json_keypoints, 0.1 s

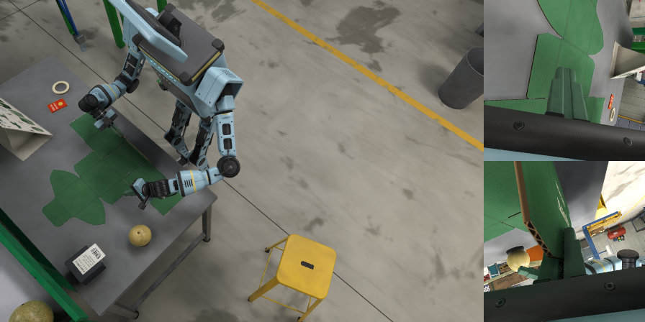R 404 -65 123, -13 79 -60, -98 0 20, 3. L 583 203 116, 50 -67 -55, 0 -64 77, 0. Base. Camera 772 907 1647, -40 -25 -88, -67 74 9
{"right": {"points": [418.9, -159.6, 195.4, 414.7, -65.1, 120.7, 392.4, -65.2, 125.3]}, "left": {"points": [523.7, 282.8, 182.8, 583.4, 196.2, 124.1, 583.5, 209.0, 108.7]}, "base": [0.0, 0.0, 0.000]}

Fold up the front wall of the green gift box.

{"right": {"points": [419.0, -159.7, 194.3, 413.6, -65.0, 120.1, 394.0, -64.9, 124.3]}, "left": {"points": [523.7, 282.8, 182.5, 583.5, 196.3, 123.8, 583.6, 209.1, 108.4]}, "base": [0.1, -0.1, 0.000]}
